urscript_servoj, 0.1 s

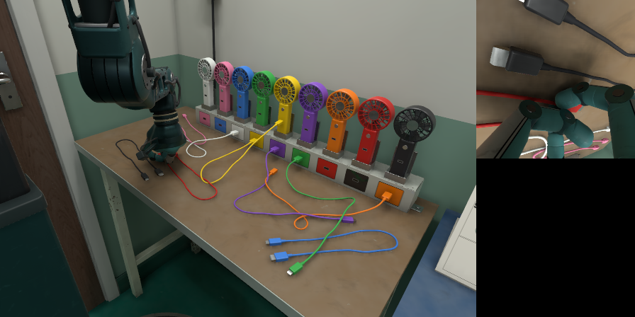R joints -44 -2 80 -7 -91 -30, 287 227 -2, 11 42 -90, 24 87 44, 15, tips 0 29 105, 8 5 134, -8 5 134. Torso joints 831. Base. Camera -111 -419 439, 64 58 -50, 68 -73 1
servoj([-0.7671, -0.0268, 1.3966, -0.1226, -1.5848, -0.5223])
rq_move(229)
set_thumb([0.000, 0.029, 0.105])
set_index([0.008, 0.005, 0.134])
set_middle([-0.008, 0.005, 0.134])
set_torso([0.831])
set_base([0.000, 0.000, 0.0000])

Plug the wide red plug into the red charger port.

servoj([-0.7672, -0.0295, 1.4075, -0.1225, -1.5927, -0.5231])
rq_move(255)
set_index([0.000, 0.001, 0.128])
set_middle([0.000, 0.000, 0.128])
